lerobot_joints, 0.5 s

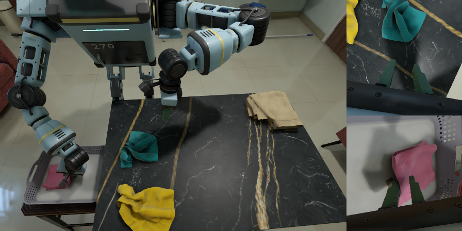R joints 86 19 -99 57 -130 83 54, 532 -277 575, -1 -53 -85, -1 -85 53, 22. L joints 134 55 -104 125 -88 74 -21, 444 209 922, 12 -13 -98, -99 -1 -12, 37. Torso joints 378. Base. Camera 849 206 1471, -58 5 -81, 7 100 1
{"right_j1.pos": 85.6, "right_j2.pos": 18.5, "right_j3.pos": -98.7, "right_j4.pos": 56.7, "right_j5.pos": -130.3, "right_j6.pos": 82.8, "right_j7.pos": 54.5, "right_grip.pos": 20, "left_j1.pos": 134.3, "left_j2.pos": 55.2, "left_j3.pos": -104.3, "left_j4.pos": 124.9, "left_j5.pos": -87.7, "left_j6.pos": 74.1, "left_j7.pos": -20.8, "left_grip.pos": 34, "t1.pos": 377.8, "forward.pos": 0.0, "left.pos": 0.0, "turn_left.pos": 0.0}

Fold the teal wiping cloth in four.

{"right_j1.pos": 86.1, "right_j2.pos": 18.4, "right_j3.pos": -97.4, "right_j4.pos": 59.0, "right_j5.pos": -129.2, "right_j6.pos": 83.4, "right_j7.pos": 55.2, "right_grip.pos": 24, "left_j1.pos": 134.3, "left_j2.pos": 55.2, "left_j3.pos": -104.3, "left_j4.pos": 124.9, "left_j5.pos": -87.7, "left_j6.pos": 74.1, "left_j7.pos": -20.8, "left_grip.pos": 34, "t1.pos": 377.8, "forward.pos": 0.1, "left.pos": -0.2, "turn_left.pos": 0.0}
